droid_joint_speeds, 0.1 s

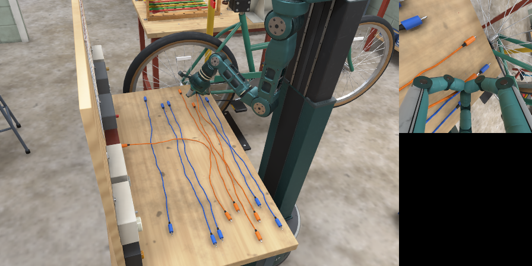R joints 61 -5 126 21 -92 92, 247 -321 51, -7 -55 -84, -91 -31 28, 3, tips 0 -10 137, 5 3 135, -12 7 138. Torso joints 727. Base. Camera 796 858 938, -33 -67 -66, -91 41 5

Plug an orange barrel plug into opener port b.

[-0.24, -0.17, 0.25, 0.05, 0.03, -0.22, 1.00, 0.000, 0.000, 0.000, 0.000, 0.000, 0.000, 0.000, 0.000, 0.000, 0.000, 0.000, 0.000, 0.00]
